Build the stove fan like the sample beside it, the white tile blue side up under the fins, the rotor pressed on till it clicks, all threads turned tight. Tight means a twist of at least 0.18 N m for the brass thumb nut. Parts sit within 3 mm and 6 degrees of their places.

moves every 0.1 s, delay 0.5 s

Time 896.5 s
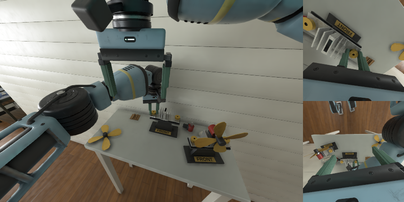C534 R491533304500600500400500509110e560499277 L503592356499600500400499491026e449541302 E504534

L500501500501559500500
L500501500501558500500
L500501500501557500500e499500501
L500501500501557500500
L500501500501558500500
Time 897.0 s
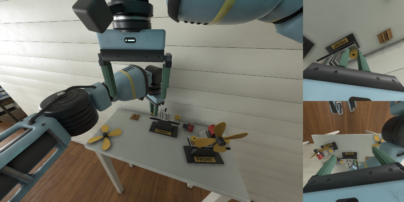C534 R491533304500600500400500509110e560499277 L503593357500600500457500591026e449542302 E504534

L500501500501558499500e498499501
L500501501500557499500
L500501501500547499500
L500501500501525499500
hold
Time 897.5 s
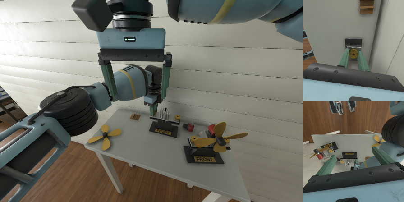C534 R491533304500600500400500509110e560499277 L503593356500600500559500581026e448542302 E504534

hold
L500500500500500500500
hold
hold
hold
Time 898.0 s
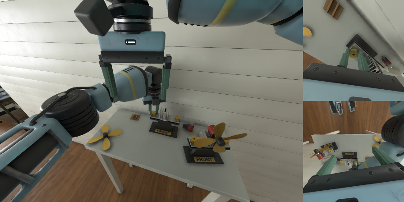C534 R491534304500600500400500509110e560499277 L503593357500600500598500519026e449543302 E504534

R500500500500500500460 L500500500500486499510
R500500500500500500460 L500501500500471499508
R500500500500500500460 L500501500500457500500
R500500500500500500460 L500501500500448500500
R500500500500500500469 L500501500500443500500e500499500
L500501500499442499500
L500500500500442499500
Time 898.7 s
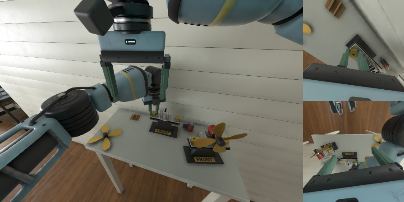C534 R491534304500600500400500509099e560499277 L503593357500600500595500532026e448543302 E504534

L500500500500443500500e501499501
L501499500499443500500
L500499500499442500500
L500500500500442500500e500499500
L500501500500441500500
